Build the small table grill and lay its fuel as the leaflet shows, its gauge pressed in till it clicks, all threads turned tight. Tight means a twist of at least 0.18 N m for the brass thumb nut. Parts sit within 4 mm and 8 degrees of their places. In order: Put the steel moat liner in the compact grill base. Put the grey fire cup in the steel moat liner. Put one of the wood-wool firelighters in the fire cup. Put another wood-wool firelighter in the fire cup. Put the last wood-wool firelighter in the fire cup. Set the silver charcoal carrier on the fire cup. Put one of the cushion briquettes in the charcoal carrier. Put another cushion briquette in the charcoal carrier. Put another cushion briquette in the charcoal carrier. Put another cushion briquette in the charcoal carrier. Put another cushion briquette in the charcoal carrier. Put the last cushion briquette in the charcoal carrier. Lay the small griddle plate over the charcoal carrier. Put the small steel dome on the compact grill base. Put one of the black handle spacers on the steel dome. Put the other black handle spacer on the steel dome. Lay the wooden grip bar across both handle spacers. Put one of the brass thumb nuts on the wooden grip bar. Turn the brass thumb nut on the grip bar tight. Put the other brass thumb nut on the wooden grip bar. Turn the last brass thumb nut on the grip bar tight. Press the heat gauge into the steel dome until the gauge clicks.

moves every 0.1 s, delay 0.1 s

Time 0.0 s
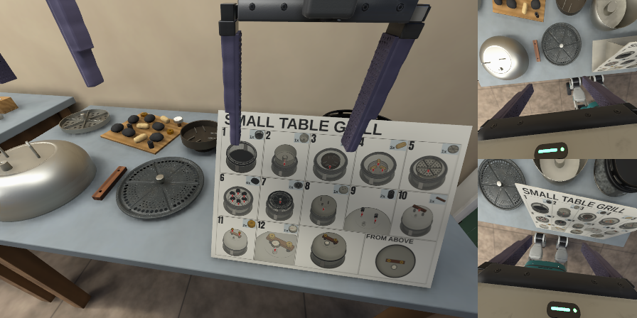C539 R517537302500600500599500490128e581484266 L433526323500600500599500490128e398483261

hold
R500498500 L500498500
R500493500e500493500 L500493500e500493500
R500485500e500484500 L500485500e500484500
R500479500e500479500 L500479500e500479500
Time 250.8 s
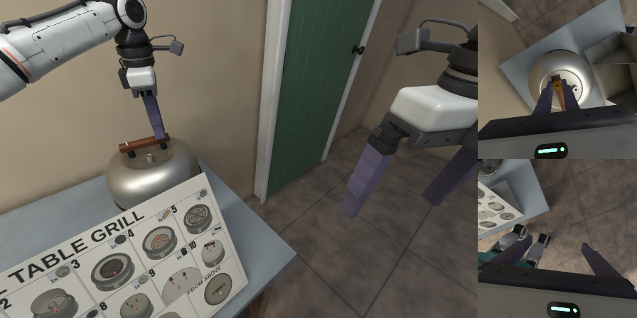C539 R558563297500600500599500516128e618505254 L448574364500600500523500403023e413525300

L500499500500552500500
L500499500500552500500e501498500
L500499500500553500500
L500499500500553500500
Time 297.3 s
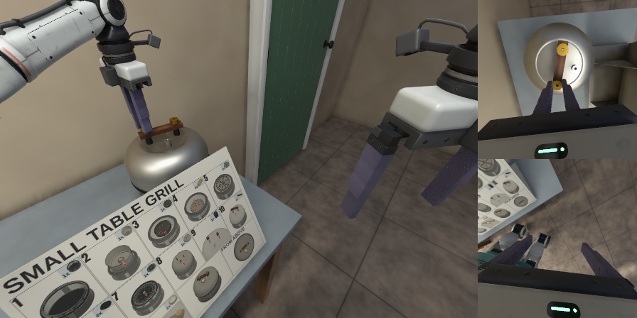C539 R558563297500600500599500516128e619505254 L435574370500600500570500429023e414526301

L501501500500556500500
L501501500500556500500
L501501500500556500500e500498500
L501501500500556500500
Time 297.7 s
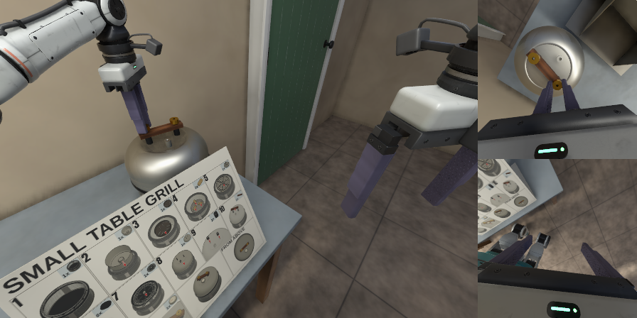C539 R558563297500600500599500516128e619505254 L435574370500600500494500400023e414526301

L501501500500556500500
L501501500500556500500
L501501500500556500500
L501501500500556500500e499498499
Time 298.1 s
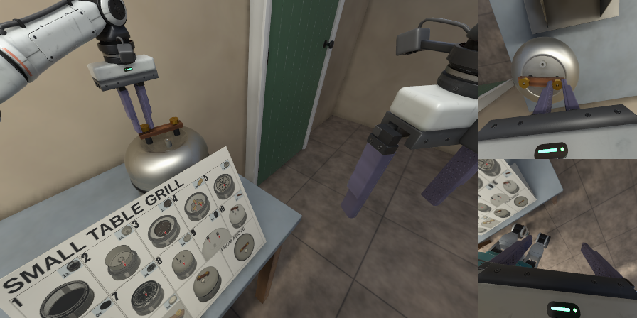C539 R558563297500600500599500516128e619505254 L435574370500600500422500438023e414526301

L501501500500556500500
L500501500500552500511
L500501500500532500500
L500501500500512500500
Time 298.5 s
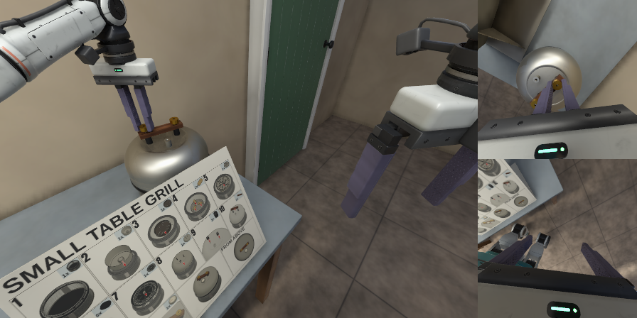C539 R558563297500600500599500516128e618505254 L435574370500600500400500510023e414526301

hold
hold
hold
L500500500500478500500
L500500500500456500500
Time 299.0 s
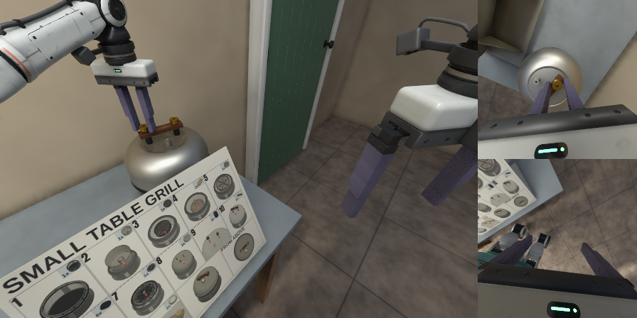C539 R558563297500600500599500516128e618505254 L435574370500600500401500514034e414526301

L500500500500448500500e501498501
L500500500500448500500
L500499500500447500500
L500500500500447500500
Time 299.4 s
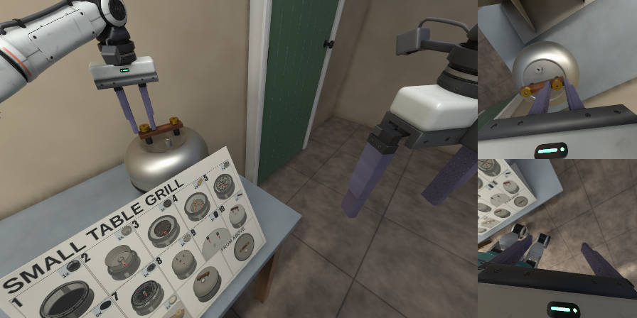C539 R558563297500600500599500516128e618505254 L436574370500600500416500446034e414526301

L500500500500448500500e500498500
L500500500500448500500
L500500500500448500500
L500501499500448500500
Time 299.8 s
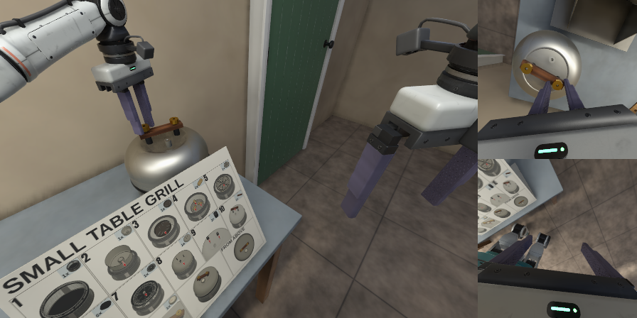C539 R558563297500600500599500516128e618505254 L435574370500600500478500402034e414526301

L500500500500447500500
L500500500500447500500e501497501
L500500500500448500500
L500499500500448500500
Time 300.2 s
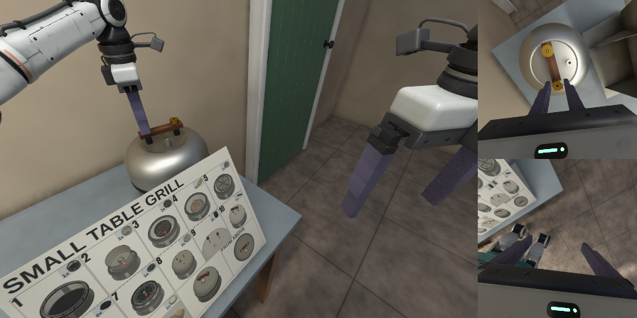C539 R558563297500600500599500516128e618505254 L436574370500600500554500416034e414526301

L500500500500448500500
L500501500500448500500
L500501500500447500500e500498500
L500500500500447499500
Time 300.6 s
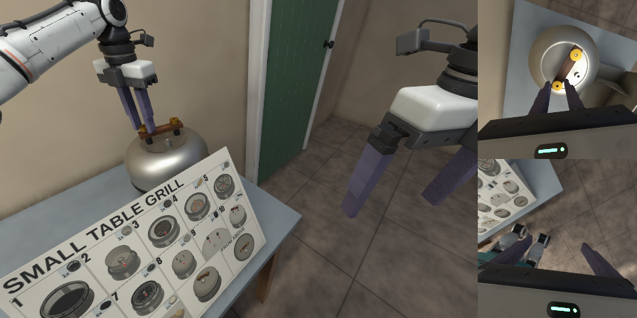C539 R558563297500600500599500516128e618505254 L436574370500600500598500478034e414526301

L500499500500448500500
L500500499500448500500
L500500500500448500500
L499500500500448500500e500498499
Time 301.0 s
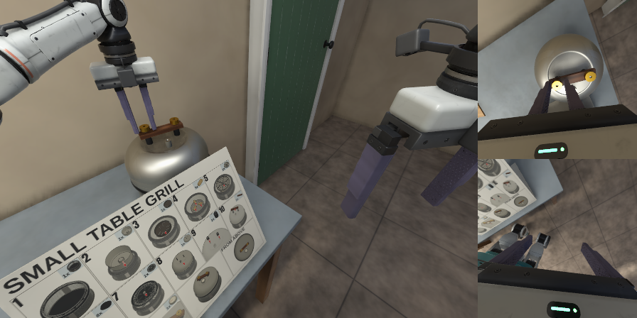C539 R558563297500600500599500516128e618505254 L436574370500600500584500554034e414526301

L501500500500447500500
L500499500500447500500
L500500500500448499500
L500501500500448500500
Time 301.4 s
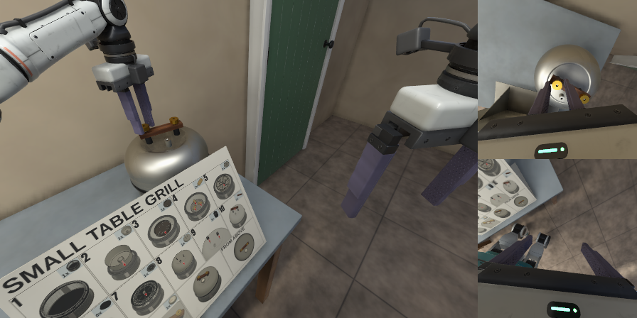C539 R558563297500600500599500516128e618505254 L436574370500600500521500598034e415526301

L500501500500448500500e499498500
L501500500500451500500
L499499500500469500500
L500500500500489500500
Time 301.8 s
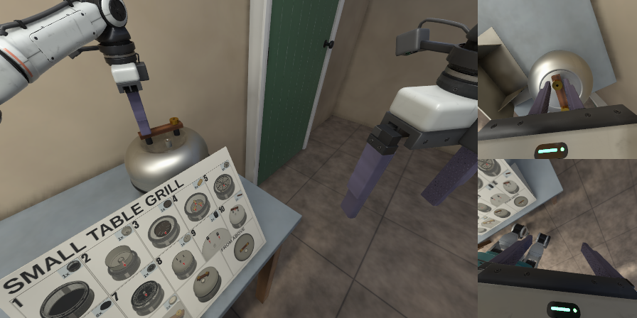C539 R558563297500600500599500516128e618505254 L436574370500600500448500585034e414526301

hold
L500500500500500500482
hold
hold
hold
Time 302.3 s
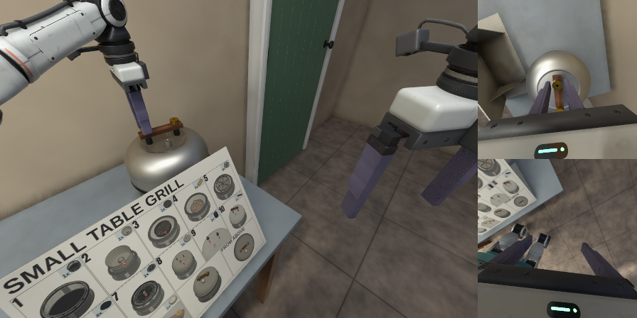C539 R558563297500600500599500516128e619505254 L436574370500600500439500579034e414526301

hold
hold
L500500500500504500500
L500500500500522500500
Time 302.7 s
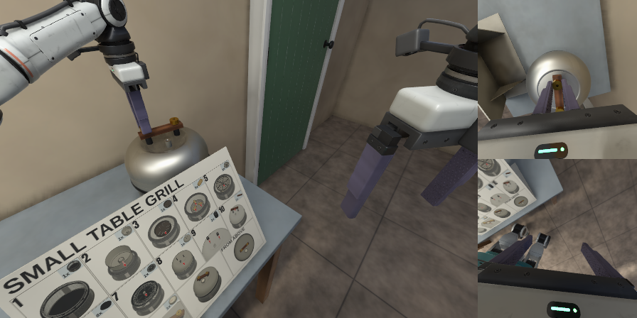C539 R558563297500600500599500516128e619505254 L436574370500600500439500580023e414526301

L500500500500541500490
L500500500500551500500
L500500500500552500500
L500500500500552500500e499497498
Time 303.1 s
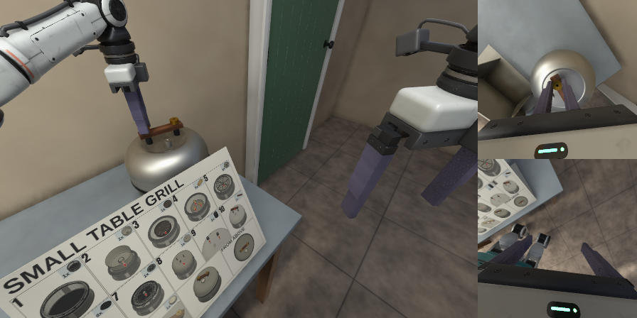C539 R558563297500600500599500516128e618505254 L436574370500600500487500599023e414527301

L500500500500553500500
L500500500500553500500
L500500500500552500500
L500500500500552500500
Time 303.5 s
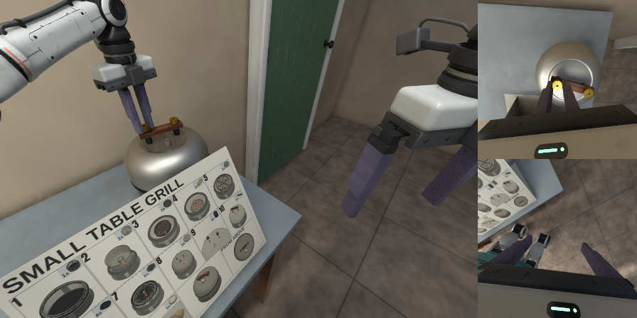C539 R558563297500600500599500516128e618505254 L436574370500600500561500579023e414526301

L500500500500552500500
L500500500500553499500e499497500
L500500501500553499500
L500500501500552500500
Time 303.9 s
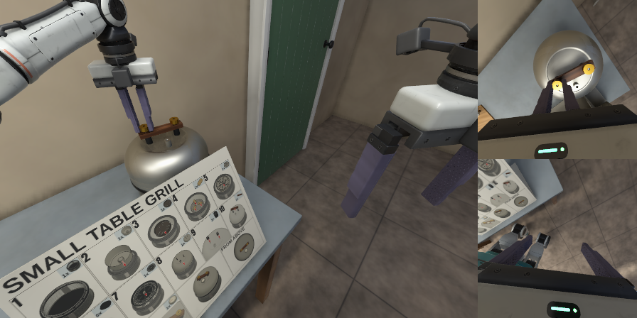C539 R558563297500600500599500516128e618505254 L435574370500600500599500513023e414526301

L501500500500552500500
L501500500500552500500
L501500500500553500500
L501500500500553500500e501497501
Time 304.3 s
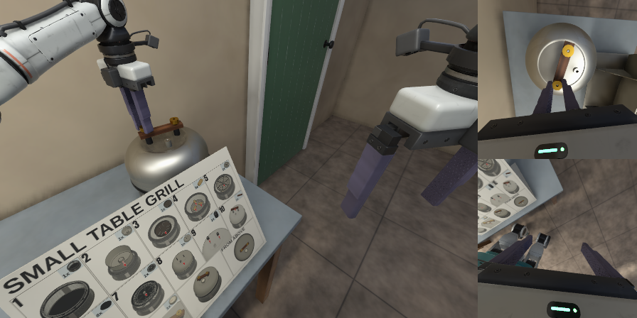C539 R558563297500600500599500516128e619505254 L435574370500600500580500440023e414526301

L501500500500552500500
L501500500500552500500
L501500500499553500500
L501499500499553500500
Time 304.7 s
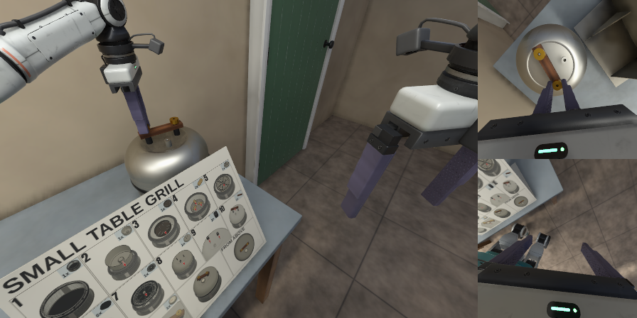C539 R558563297500600500599500516128e619505254 L435574370500600500514500401023e414526301

L500499500500552500500e500497500
L500500500500552500500
L500499499500552500500
L500499499500553500500
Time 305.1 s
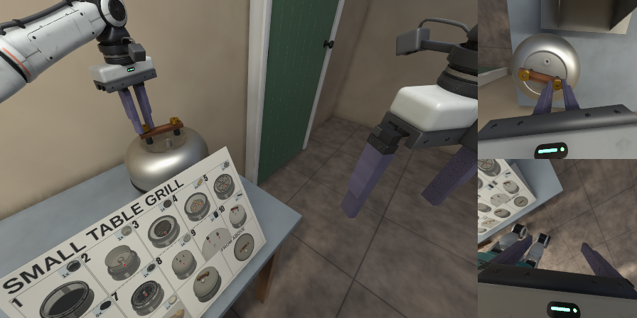C539 R558563297500600500599500516128e619505254 L436574370500600500440500420023e414526301

L500499500500553500500
L500499500500552500500e501497500
L500499500500548500511
L500499500500531500500
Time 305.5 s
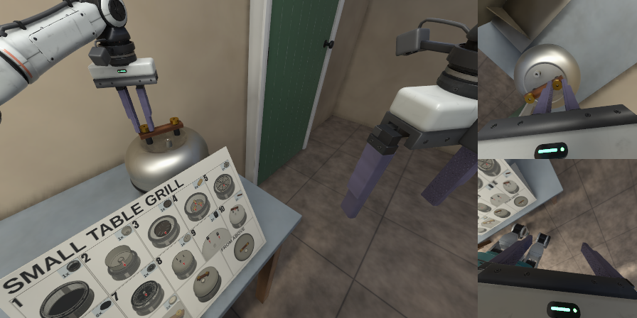C539 R558563297500600500599500516128e618505254 L436574370500600500401500486023e414526301

hold
hold
hold
hold
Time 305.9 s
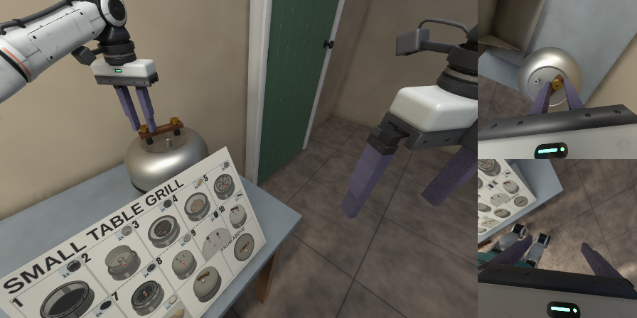C539 R558563297500600500599500516128e618505254 L436574370500600500401500514034e414526301

L500501500500478500500
L500500499500457500500
L500500499500449500500
L499500500500448500500e500496500
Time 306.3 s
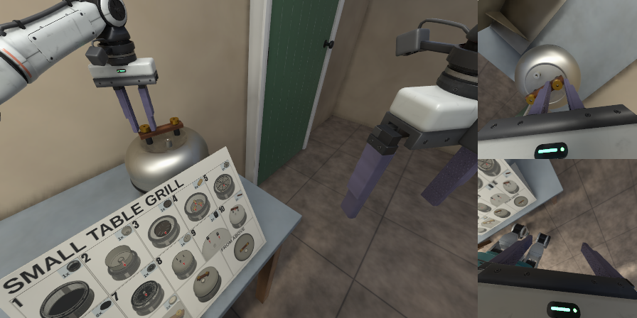C539 R558563297500600500599500516128e618505254 L436574370500600500404500473034e414526301

L499500500499447500500
L500500500500447500500
L501501500500448500500
L500500500500448500500
